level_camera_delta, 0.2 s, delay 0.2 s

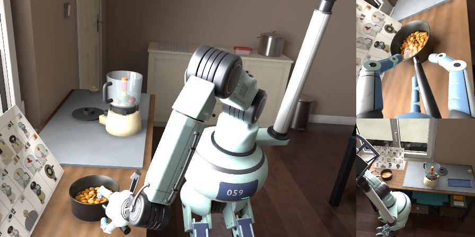R -145 612 752, -49 53 69, 64 76 -13, 64, tips 0 -39 147, 35 20 147, -35 20 146. Base. Camera 694, 3 39 92, 100 -9 0

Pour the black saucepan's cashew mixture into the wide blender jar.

R500512500500500500467t500512497i487492497m513492497 B500500500
